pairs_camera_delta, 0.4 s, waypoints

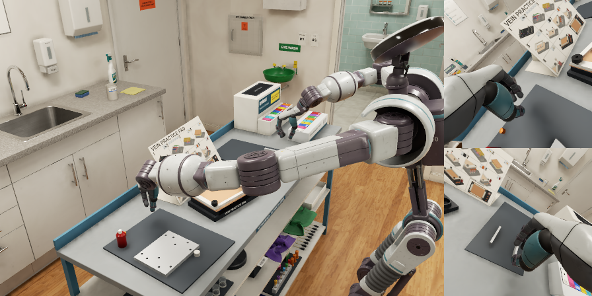R 337 -69 2069, 2 90 43, -83 -23 51, 24, tips 21 35 153, 30 80 155, 6 80 154. L -291 231 1615, 0 87 50, 47 44 -76, 20, tips 21 -38 154, 34 -78 155, 9 -78 155. Base. Camera 1023, -3 -90 -44

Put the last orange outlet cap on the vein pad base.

R: position x=+0 y=+0 z=+0 grip=+1 thumb thumb_x=+0 thumb_y=-1 thumb_z=+0 index index_x=+0 index_y=+0 index_z=+0 middle middle_x=+0 middle_y=-1 middle_z=+0 | L: position x=-101 y=+68 z=-40 rotation rx=-0.8 ry=-13.0 rz=-6.3 grip=+1 thumb thumb_x=+0 thumb_y=+0 thumb_z=+0 index index_x=+0 index_y=+0 index_z=+0 middle middle_x=+0 middle_y=+0 middle_z=+0 | base forward=+0 left=+0 turn_left=+0.0
